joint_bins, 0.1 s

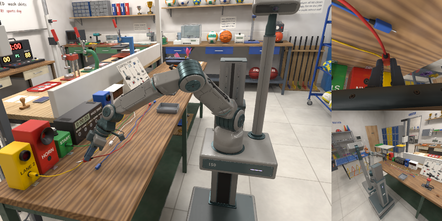R joints 28 43 -47 94 71 31 -56, 401 -581 70, 32 -49 -81, 84 55 -1, 13. Torso joints 417. Base. Camera 1101 -26 618, -89 -25 -39, -26 97 -4

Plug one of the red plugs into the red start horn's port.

126 140 118 113 122 131 158 0 128 128 128 128
